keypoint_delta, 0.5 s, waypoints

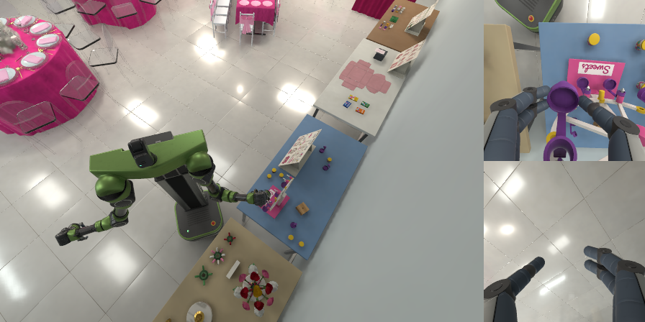R -1158 1618 200, -8 100 -3, 34 0 -94, 59, tips 0 -39 145, 12 37 146, -12 38 147. L 185 1485 411, 2 100 -3, 65 1 76, 40, tips 0 29 145, 12 -29 146, -12 -29 146. Base. Camera 1746, 1 89 45, 100 -2 0

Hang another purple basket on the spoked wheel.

R500500500499500504502500496t500500500i500501500m500500500 L510506492493500487513501510t500490498i500508498m500509498 B500500500
